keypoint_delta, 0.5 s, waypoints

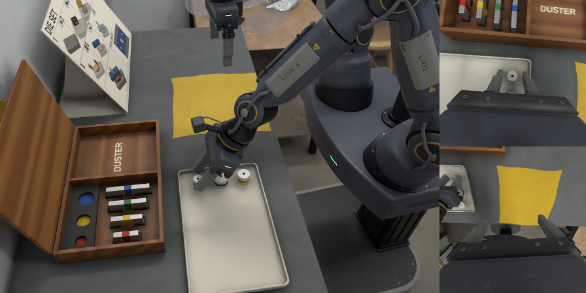R 5 504 814, 0 100 0, -25 0 97, 110. L -43 691 574, -52 85 -7, -13 0 99, 42. Base. Camera 725, 0 72 70, 100 -1 0

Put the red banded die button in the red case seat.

R500500500500500500500500500 L500504500504499461494500541 B500500500
